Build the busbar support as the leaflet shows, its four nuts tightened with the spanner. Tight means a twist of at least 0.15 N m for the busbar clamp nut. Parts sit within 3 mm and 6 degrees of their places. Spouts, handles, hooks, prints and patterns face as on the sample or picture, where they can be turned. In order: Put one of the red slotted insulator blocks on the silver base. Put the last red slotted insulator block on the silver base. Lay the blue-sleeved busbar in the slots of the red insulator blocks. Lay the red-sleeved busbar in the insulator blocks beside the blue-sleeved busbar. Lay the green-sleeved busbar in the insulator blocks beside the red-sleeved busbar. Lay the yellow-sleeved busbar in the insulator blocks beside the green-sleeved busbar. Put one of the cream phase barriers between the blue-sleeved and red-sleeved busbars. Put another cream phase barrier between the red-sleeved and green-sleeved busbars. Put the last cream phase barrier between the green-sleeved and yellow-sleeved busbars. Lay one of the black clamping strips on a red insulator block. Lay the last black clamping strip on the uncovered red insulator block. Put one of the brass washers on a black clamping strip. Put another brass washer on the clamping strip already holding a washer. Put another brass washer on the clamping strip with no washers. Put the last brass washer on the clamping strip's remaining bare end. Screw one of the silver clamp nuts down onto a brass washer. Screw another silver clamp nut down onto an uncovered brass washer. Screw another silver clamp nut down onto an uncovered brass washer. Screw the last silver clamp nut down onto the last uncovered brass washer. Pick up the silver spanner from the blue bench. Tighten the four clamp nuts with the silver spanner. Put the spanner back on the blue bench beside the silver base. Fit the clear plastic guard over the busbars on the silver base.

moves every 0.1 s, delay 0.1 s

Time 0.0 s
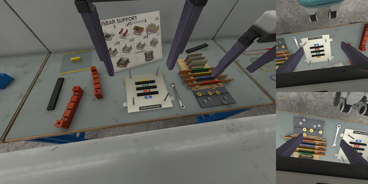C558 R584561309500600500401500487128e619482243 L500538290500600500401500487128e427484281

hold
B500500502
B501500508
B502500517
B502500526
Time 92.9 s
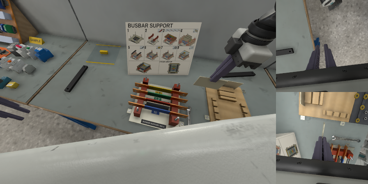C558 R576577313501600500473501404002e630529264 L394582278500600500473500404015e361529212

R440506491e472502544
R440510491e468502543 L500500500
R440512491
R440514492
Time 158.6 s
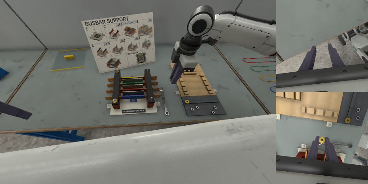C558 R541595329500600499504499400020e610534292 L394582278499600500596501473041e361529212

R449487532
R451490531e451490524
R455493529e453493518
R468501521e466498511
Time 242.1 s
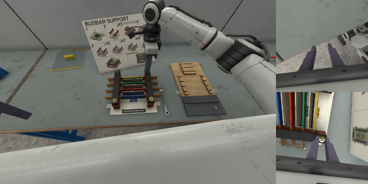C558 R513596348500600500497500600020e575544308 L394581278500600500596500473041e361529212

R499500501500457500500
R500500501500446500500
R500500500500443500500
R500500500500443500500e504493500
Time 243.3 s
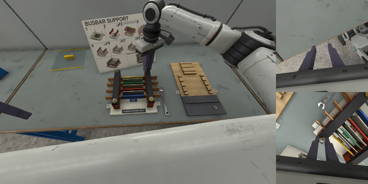C558 R512596348500600500427500432020e576539309 L394581278500600500596500473041e361529212

R500500500500443500500
R500500500500443500500e502494500
R500500500500443500500
R500500500500443500500
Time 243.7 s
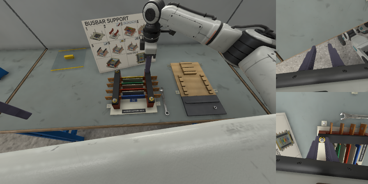C558 R512596348500600500494500400020e576537309 L394581278500600500596500473041e361529212

R500500500500443500500
R500500500500443500500
R500500500500443500500e501496500
R500500500500443500500
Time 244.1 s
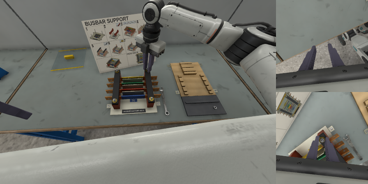C558 R512596348500600500580500440020e576537309 L394581278500600500596500473041e361529212

R500500500500444500500
R500500501500444501500
R500500501500445501486e502496500
R500500500500462500500
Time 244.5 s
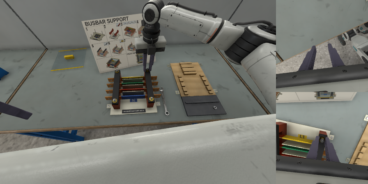C558 R512596348500600500598500522020e576536309 L394582278500600500596500473041e361529212

R500499500500485500500
hold
R500500500
hold
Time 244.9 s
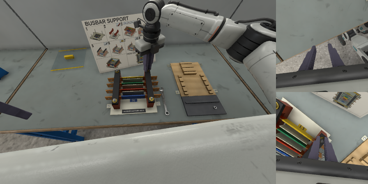C558 R512596348500600500584500554013e577535309 L394581278500600500596500473041e361529212

R500501500500502500500
R500501500500520500500
R500501500500542500500
R500501499500554500500
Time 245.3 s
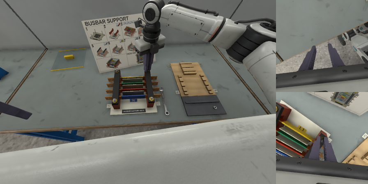C558 R512596348500600500591500542012e577535309 L394581278500600500596500473041e361529212

R500501499500557500500e500501500
R499501499500557500500
R499501499500556500500
R499501499500556500500
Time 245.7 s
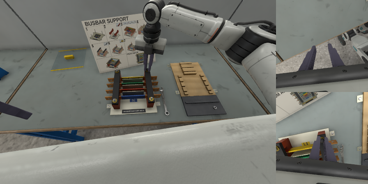C558 R513596348500600500591500460012e577536309 L394581278500600500596500473041e361529212

R499501500500557500500e500500500
R498501500500557500500
R498501500500557500500
R498501500500556500500
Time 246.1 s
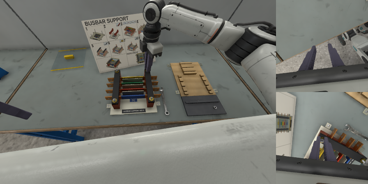C558 R513596348500600500528500404012e577537309 L394581278500600500596500473041e361529212

R498501500500556500500
R498501501500557500500
R498501501500557500500e498502500
R498501501500557500500
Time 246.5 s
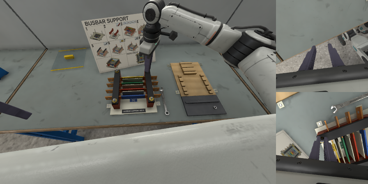C558 R513596348500600500445500417012e576539309 L393581278500600500596500473041e361529212

R498501502500557500500
R499501502500557500500
R499501502501557500500e499502500
R499501502501557500500
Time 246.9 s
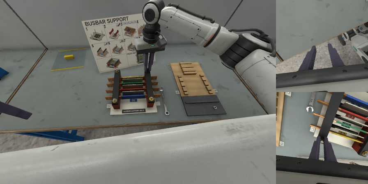C558 R513596347500600500401500489012e575541309 L394581278500600500596500473041e361529212

R499501502501557500500
R500501502501557500500
R500501502501557500500e500504499
R500501502501557500500
